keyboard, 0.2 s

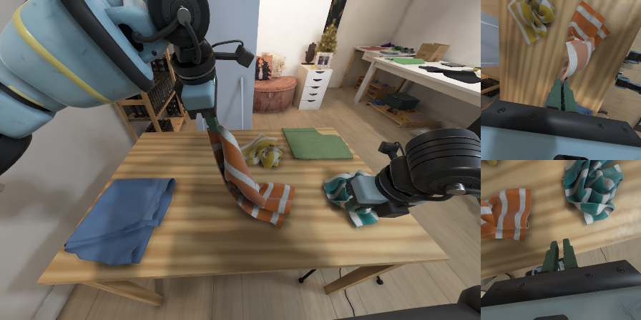R 281 353 212, 1 97 26, 100 0 -4, 11. L -62 196 329, 9 96 25, 6 24 -97, 3. Base. Head -6 43. Camera 791, 0 68 73, 100 0 0

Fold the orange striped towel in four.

R> a1 s1 L> r20 x3
